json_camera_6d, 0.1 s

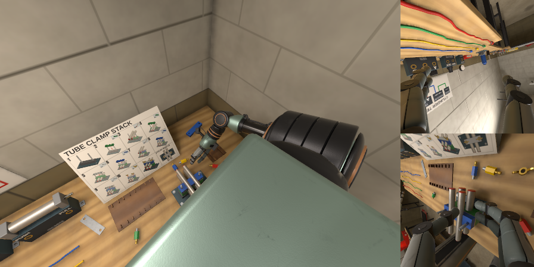R -21 121 768, -50 76 42, 51 -13 85, 28, tips 0 -23 145, 12 22 147, -12 22 147. L -526 625 400, -95 25 18, 1 60 -80, 126, tips 0 75 145, 12 -74 147, -12 -74 147. Base. Head -47 54. Camera 824, 0 -59 -81
{"right": {"position": [-0.021, 0.121, 0.768], "rotation": [-0.699, -0.637, 0.326, 0.514, -0.130, 0.848], "gripper": 0.028, "thumb": [0.000, -0.023, 0.145], "index": [0.012, 0.022, 0.147], "middle": [-0.012, 0.022, 0.147]}, "left": {"position": [-0.526, 0.625, 0.400], "rotation": [0.308, 0.762, 0.570, 0.008, 0.597, -0.802], "gripper": 0.126, "thumb": [0.000, 0.075, 0.145], "index": [0.012, -0.074, 0.147], "middle": [-0.012, -0.074, 0.147]}, "base": [0.000, 0.000, 0.000], "head": [-0.824, 0.943]}

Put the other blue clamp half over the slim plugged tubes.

{"right": {"position": [-0.006, 0.097, 0.788], "rotation": [-0.807, -0.584, 0.087, 0.389, -0.414, 0.823], "gripper": 0.028, "thumb": [0.000, -0.023, 0.145], "index": [0.012, 0.022, 0.147], "middle": [-0.012, 0.022, 0.147]}, "left": {"position": [-0.526, 0.625, 0.400], "rotation": [0.309, 0.762, 0.570, 0.008, 0.597, -0.802], "gripper": 0.126, "thumb": [0.000, 0.075, 0.145], "index": [0.012, -0.074, 0.147], "middle": [-0.012, -0.074, 0.147]}, "base": [0.000, 0.000, 0.000], "head": [-0.824, 0.943]}
